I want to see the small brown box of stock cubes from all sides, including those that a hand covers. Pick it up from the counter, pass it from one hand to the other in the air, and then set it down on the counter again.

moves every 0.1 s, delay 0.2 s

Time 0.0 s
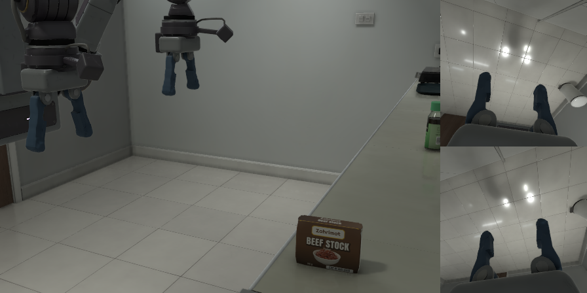C516 R446542403500600500454500411072e386475404 L482534469500600500455500411072e445475516

hold
B505502500
B516508500
B530515499
B541520499
B545522499
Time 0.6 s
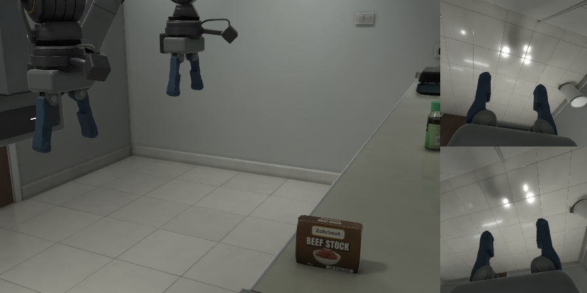C516 R448542403500600500454500411072e389475404 L484535469500600500455500411072e448475516

B541520499
B531515500
B516507500
hold
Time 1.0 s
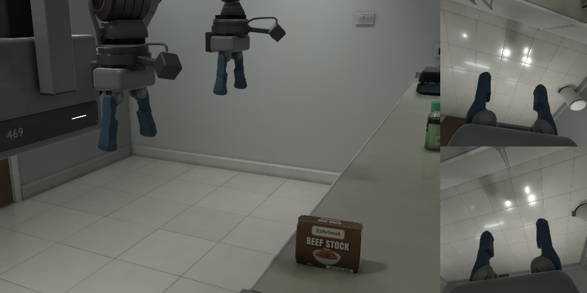C516 R469542402500600500454500411072e409475403 L505534468500600500454500411072e467475515

hold
hold
hold
hold
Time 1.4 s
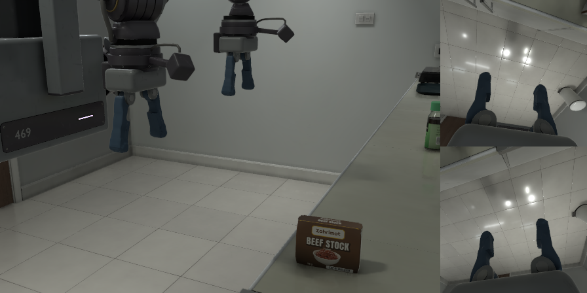C516 R472542402500600500454500411072e413475403 L508534468500600500454500411072e472475515

hold
R505502500499500498500 L501500499499502499500
R512505501498499496500 L503500497499504498500
R524511501497499493500 L505500493498508497500
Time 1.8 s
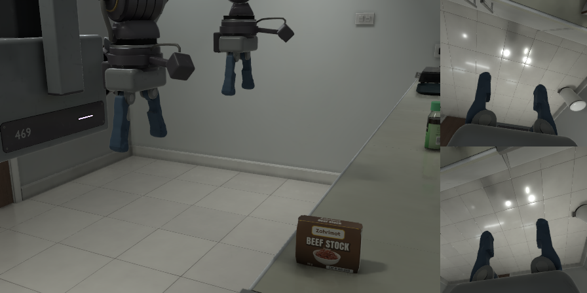C516 R473542402500600500454500411072e413475403 L509534468500600500454500411072e472475515

R535517502495498489500 L508500489496512495500
R548522503493498485500 L511500485495516494500
R558526504491497481500 L514500483493519492500
R565529504491497479500 L515500481493521491500
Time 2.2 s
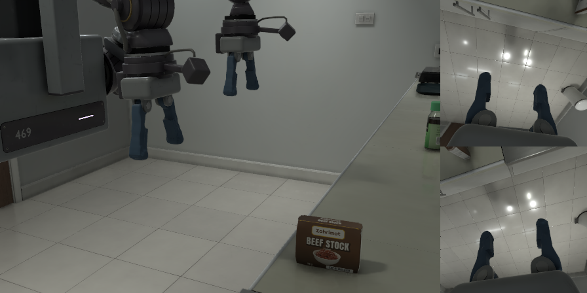C516 R480545403508600496455500410072e416477403 L510534466504600497446500416072e472475515

R567530504490496478500 L515500480492522491500
R568530505490496478500 L515499480492522491500
R567529505490496478500 L515499480492522491500
R562527505491496479500 L514499481493520491500
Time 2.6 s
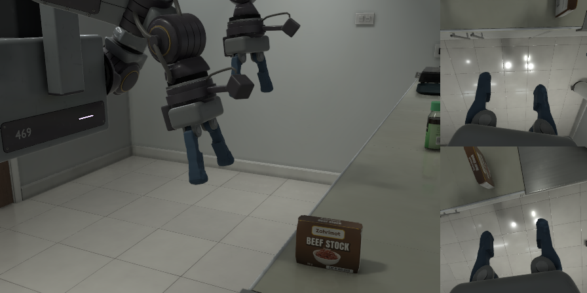C516 R500554404528595487459500409072e426483405 L515535460511599488429500430072e473476515

R555523504492497481500 L513500483493518492500
R542518503494498485500 L510500487495514494500
R530512502495498489500 L507500491496510496500
R517507502497499493500
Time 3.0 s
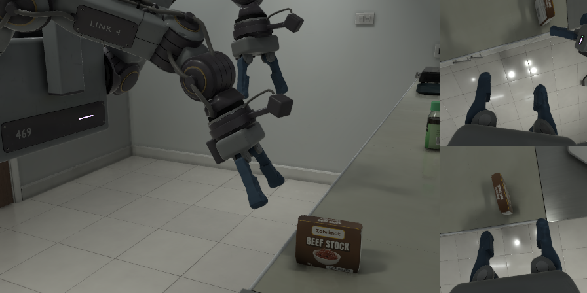C516 R519562405548586480462500408072e437492409 L519534454516596478415502447072e475477516

hold
hold
R501501500
hold
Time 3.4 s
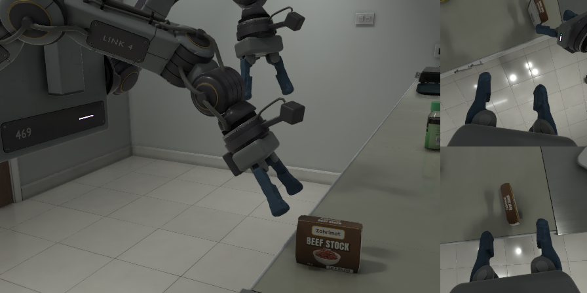C516 R525565406554581478463500407072e440496411 L521534452517595475412503452072e476477516

hold
R503504499
R506509497
R512517495
R517524494500500500478
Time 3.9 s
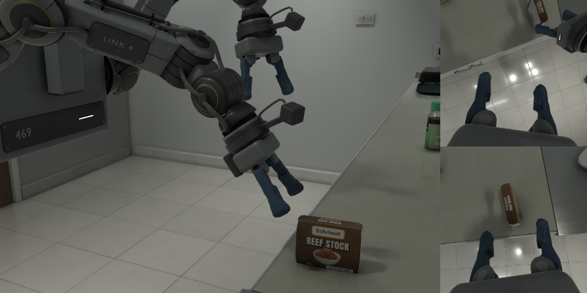C516 R525565406554581478463500407072e441497411 L521534452517595475412503452072e476477517

R519527493
R517525494500499500460
R514520495500499500460
R510514496500500499464
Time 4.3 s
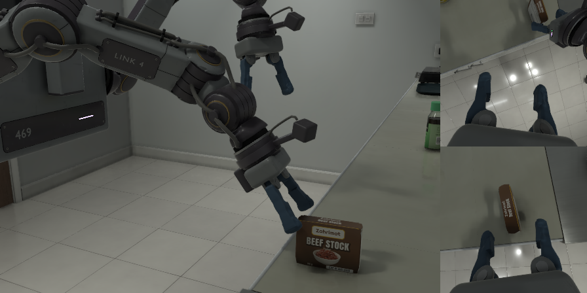C516 R529572404554581478463500407066e445503412 L521534452517595475412503452072e476477517

R506508498500500499500
R503504499
hold
hold
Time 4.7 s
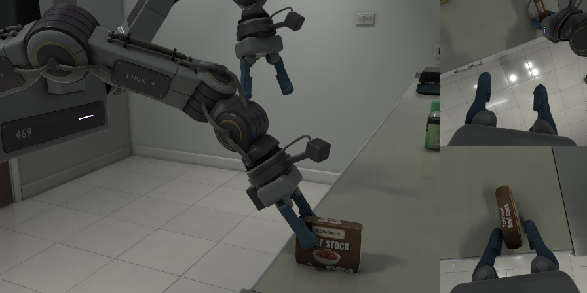C516 R533577403554581479463500407035e447509413 L521534452517595475412503452072e476477517

R500501500500500500497
hold
R500500500
R500496500 L501500499500501499500
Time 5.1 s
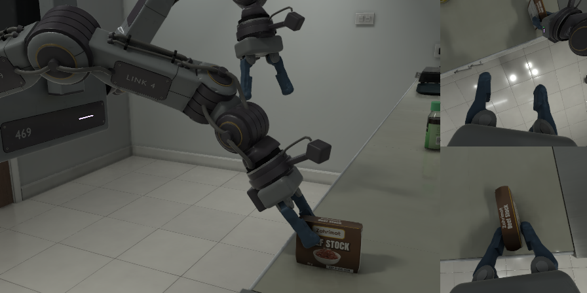C516 R533577403555581479463500407023e447510413 L521534452517595475412503452072e476477517

R500491500 L502500498499503498500
R500480500 L503500495498506497500
R500471500499499500500 L505500493497509496500
R501467501498495500500 L507499490496511495500
R501468501497491499500 L508499489495513495500
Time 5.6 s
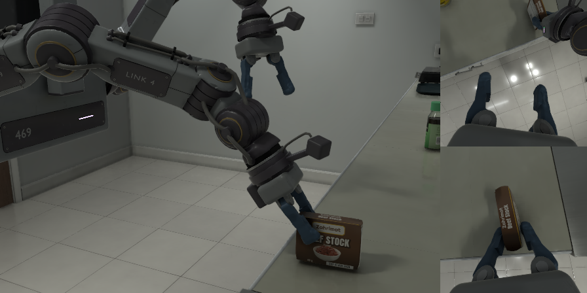C516 R533575403555581479463500407023e447508413 L521534452518595474411504455072e476478517

R501474502496486498500 L508499488495514494500
R501479503495482498500 L509500488495515494500
R501483504493478498500 L509500488495515493500
R501485505493476497500 L509500488495515494500
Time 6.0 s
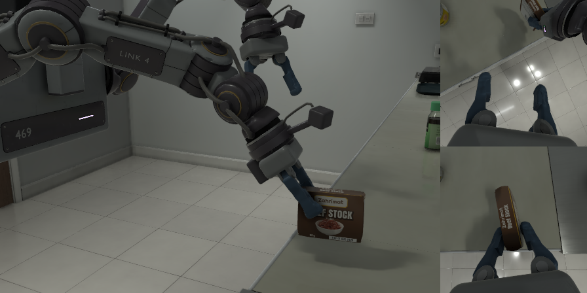C516 R533566403556580480469498405023e444502413 L523534449519593468407507465072e477478517

R501486505492475497500 L509499487494515493500
R501487505492474497500 L509499487494516494500
R500488505492474497500 L509499487494516493500
R500488505493474497500 L509500488495516493500
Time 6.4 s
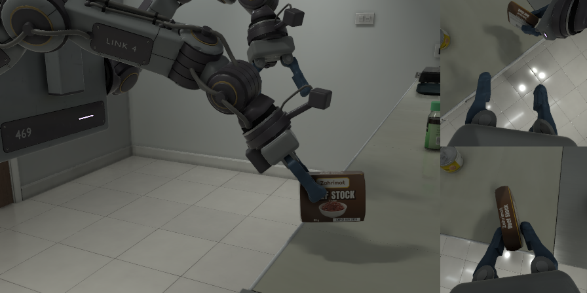C516 R534560404563577490495491401023e441498410 L526534445519589459402513482072e479480518

R500487504493475497500 L509500487495515493500
R500487505493475497500 L508499487495515494500
R501487505492475497500 L508500488495515494500
R501488505492474497500 L508499488495515494500
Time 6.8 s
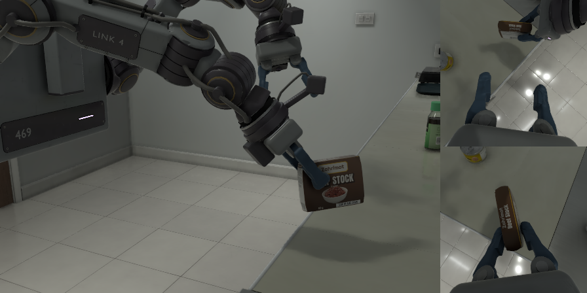C516 R534556406566575501522482404023e439496407 L529534441518585451402519498072e481482518

R500488505492474496500 L509500488494515494500
R500488505493474496500 L509499488494515493500
R500488505493475497500 L508499488494515493500
R500487505493475497500 L508499488495515493500
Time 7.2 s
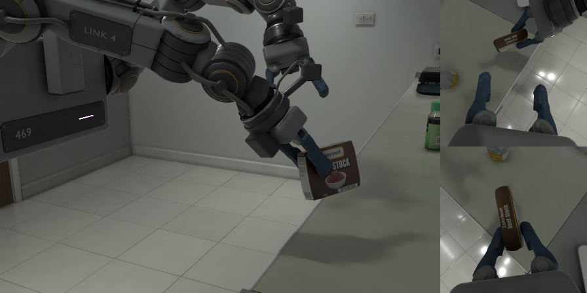C516 R534552408567573514547473416023e437496405 L531534437514582444404526513072e484484517

R499488505492475497500 L508500487495516494500
R499488504492475497500 L508500487495516494500
R499489504493476497500 L508500488495514494500
R500490504494478497500 L507500490495512495500
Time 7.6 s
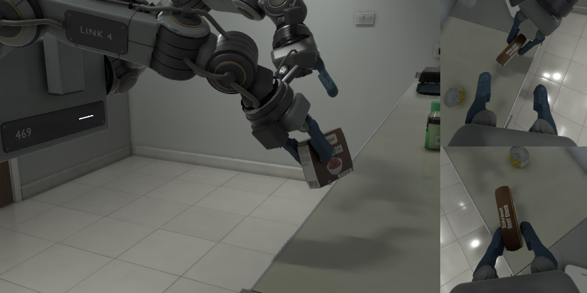C516 R534548409564573526567465434023e437497403 L534534433510577437410534527072e487488515

R500493503495483498500 L505500493496510496500
R500495502497488499500 L503500495497507497500
R500497501 L502500497
hold
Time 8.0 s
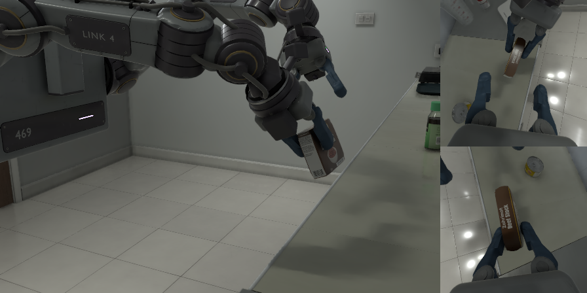C516 R534545410558573535579459455023e439500402 L536534430505574433417540538072e489492513

hold
hold
R500500500500500499500
hold
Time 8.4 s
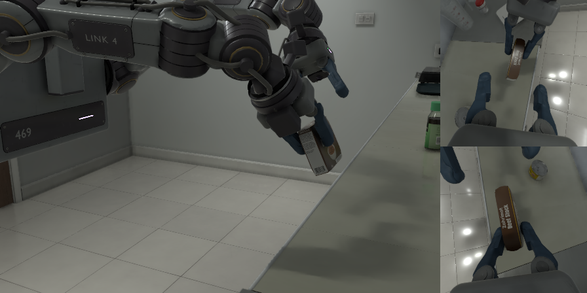C516 R534545411556574538581458460023e440501402 L537534429504573431419542540072e490493513

hold
R500499500
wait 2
L500503497
L500508492
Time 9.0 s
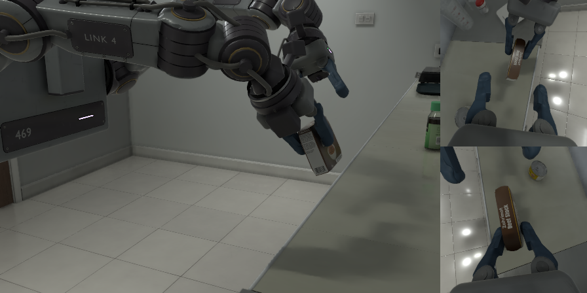C516 R534545411557573538581457460023e440501402 L537534429504573431419542540072e490493513

L501515485
L501522479500500500478
L501524477
L501523478500500499460
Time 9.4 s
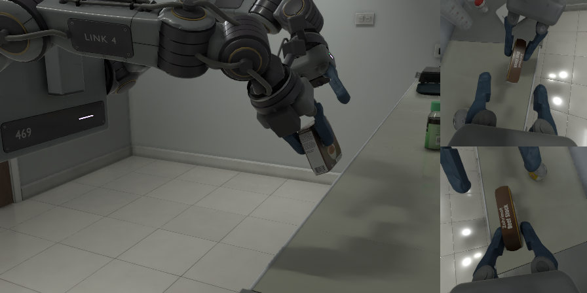C516 R534545411557573538581457460023e440501402 L537536427504573431419542540072e490494511

L501518483500500499460
L501513488500500499460
L500507493500500500466
hold
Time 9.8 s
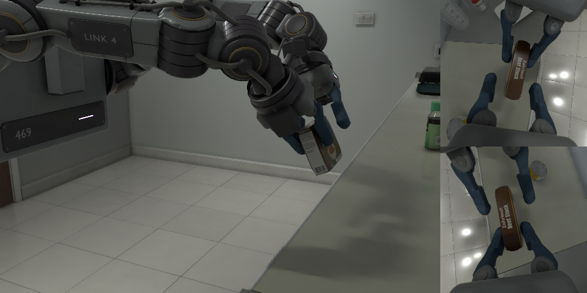C516 R534545411557573538581457460023e440501402 L537543420504573432419542540056e491499504

L500501499
hold
L500501500500500500497
hold
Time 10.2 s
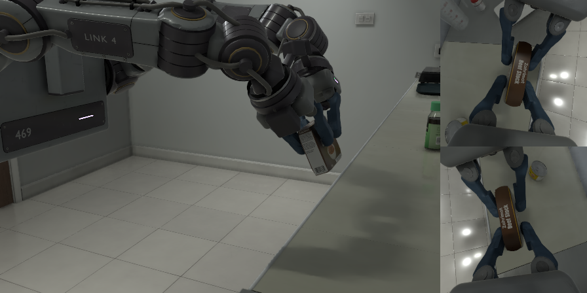C516 R534545411557573538581458460023e440501402 L538545419504573432419542540023e491501503

R500500500500500500508
hold
hold
hold
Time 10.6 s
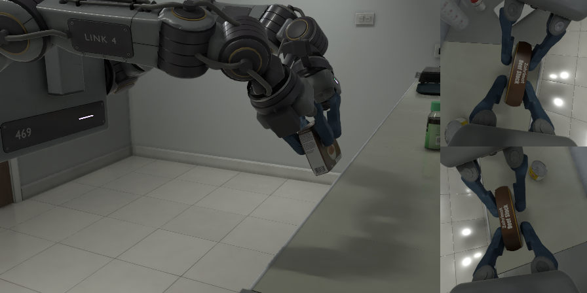C516 R534545411557573538581457460025e440501402 L538545419504573432419542540023e491501503

R499499499500500500540
R496495497500500500540
R492489494500500500537
R483477489
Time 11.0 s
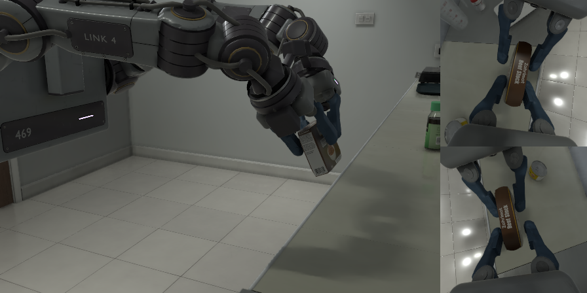C516 R534545411557573538581458460035e439501402 L538545419504573432419542540023e491501503

R474467483
R467458479
R465455477
R470461481
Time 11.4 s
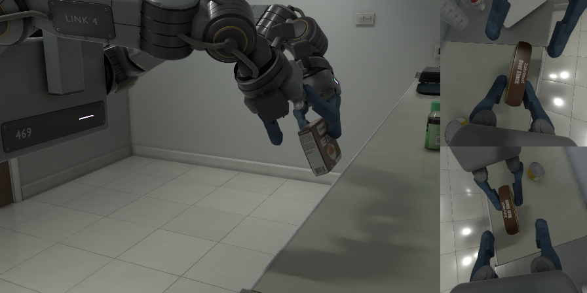C516 R528537407557573537581457460072e435496400 L538545419504573432419542540023e491501503

R477472486
R486483492
hold
hold
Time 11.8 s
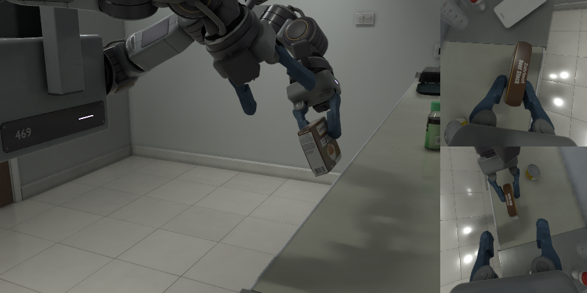C516 R519526401557573537581457460072e426488397 L537545419504573432419542540023e491501503

hold
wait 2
L500502500500499501500
L501505501500497503500
L502511502501493506500
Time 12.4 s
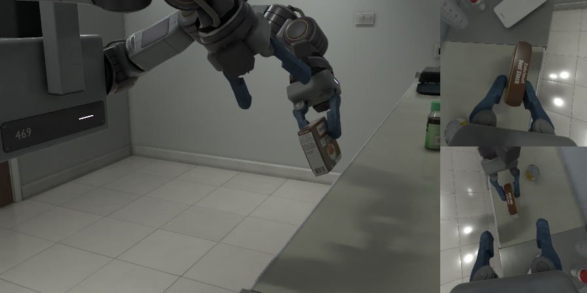C516 R518524401557573538581458460072e424487397 L538545419504573432419542540023e491501503

L504517503502489509500
L505523504502485512500
L506528505503482514500
L506531506503481515500
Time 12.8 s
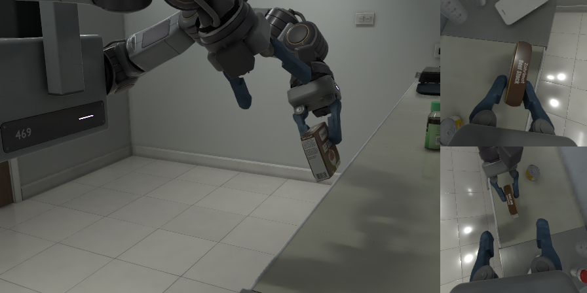C516 R518524401557573538581458460072e424487397 L538548419504574432414538536023e492502503

L506531506503480516500
L506532506503480516500
L506532505503480516500
L506532505503482515500
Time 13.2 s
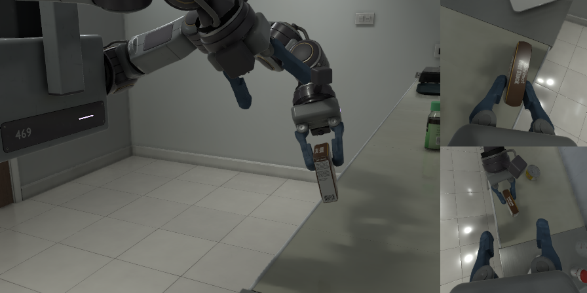C516 R518524401557573538581458460072e424487397 L540557421505576436404522519023e493506502

L505532504502484513500
L504530504502488510500
L502528502501492506500
L501523501501495503500
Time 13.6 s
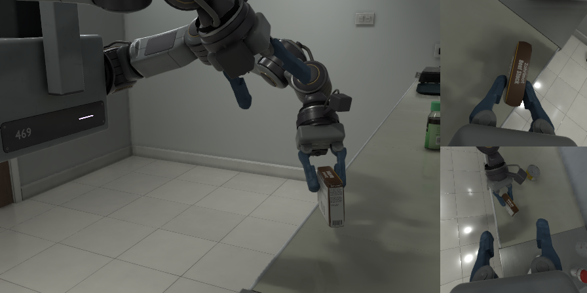C516 R518524401557573538581458460072e424487397 L542567422505579439400505499023e495512500

L501519501
L500513501
L501508500
L500504500
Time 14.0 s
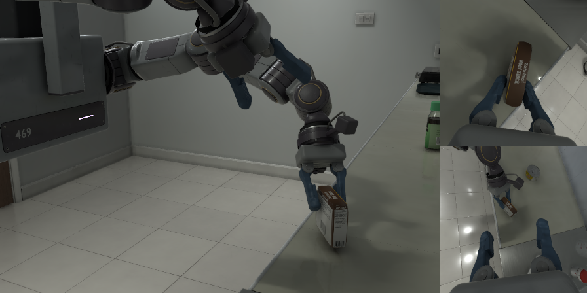C516 R518524401557573538581458460072e424487397 L542575423505580440400500492023e495517499

hold
hold
hold
L500500500500500500508
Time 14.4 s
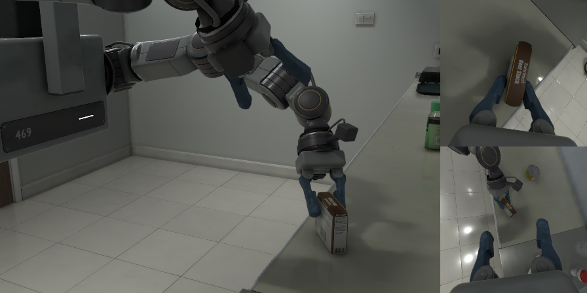C516 R518524401557573538581458460072e424487397 L542577423505580440400500491023e496518499

hold
hold
hold
hold
hold
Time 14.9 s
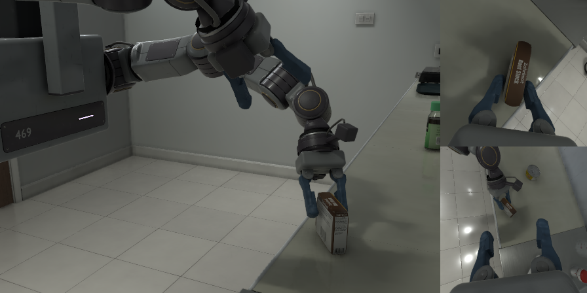C516 R518524401557573538581458460072e424487397 L542577423505580440400500491030e496518499

L500497502500500500540
L500492506500500500540
L499481514500500500537
L499468524e505473528
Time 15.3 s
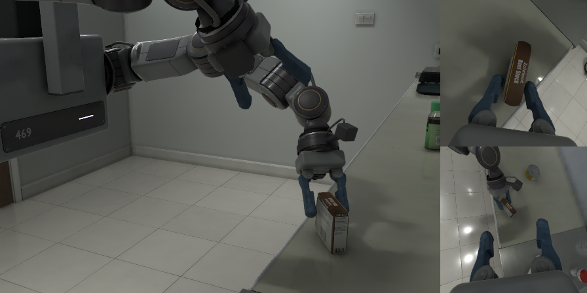C516 R518524401557573538581458460072e424487397 L542577423505580440400500491039e496518499

L498458532
L497451536
L496454534
L497463527
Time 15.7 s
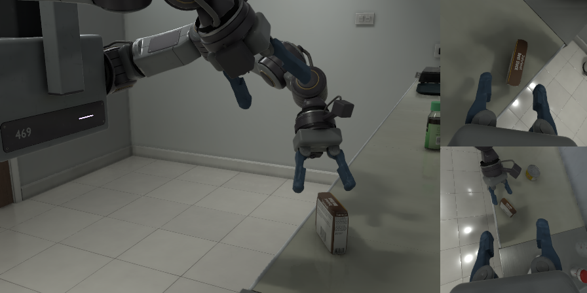C516 R518524401557573538581457460072e424487397 L542567430506580440400500491072e497510506

L498475518
L499486510
hold
hold
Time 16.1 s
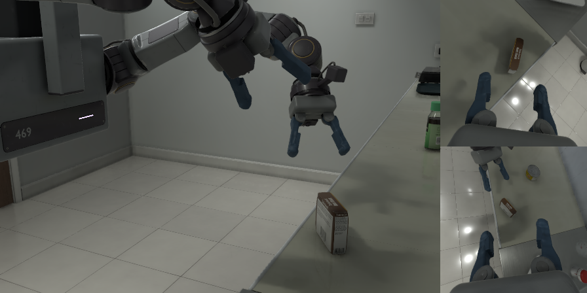C516 R518524401557573538581458460072e424487397 L541557438506580440400500491072e496501516

hold
hold
hold
hold
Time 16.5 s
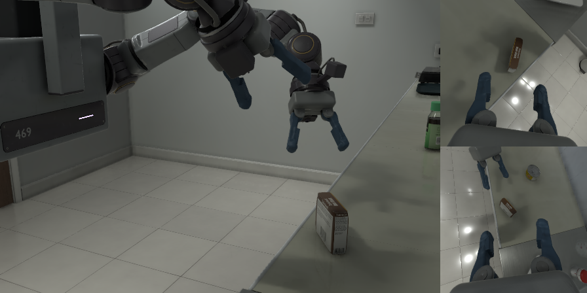C516 R518524401557573538581458460072e424487397 L541555439505580440400500491072e496500517

hold
hold
hold
hold
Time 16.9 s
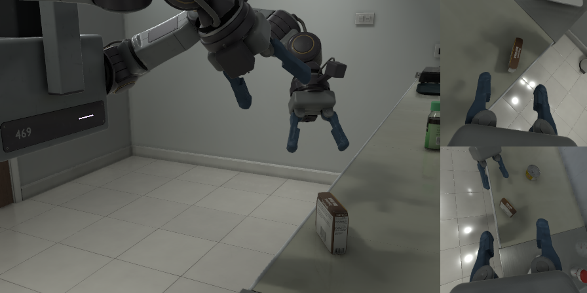C516 R518524401557573538581458460072e425487397 L541555439505580440400500491072e496500517

hold
hold
hold
hold
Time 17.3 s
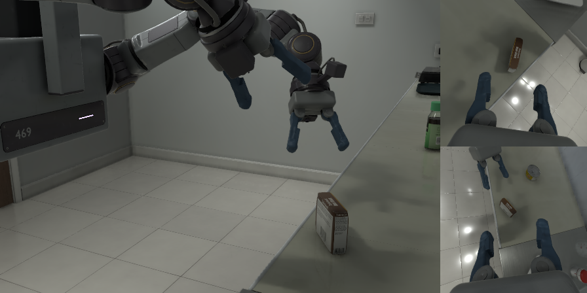C516 R518524401557573538581458460072e425487397 L541555439505580440400500491072e496500517

done
